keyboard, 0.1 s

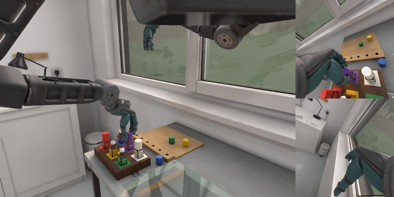R 5 11 1035, 0 100 0, -27 0 96, 96, tips 15 -12 123, 21 106 124, 4 106 125, -13 107 122. L -85 332 689, 1 100 -1, -42 0 -91, 33, tips 15 -23 124, 24 -71 126, 6 -71 126, -10 -40 66. Camera 432, -1 27 96, 100 3 0

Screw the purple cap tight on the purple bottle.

L> a1 q12
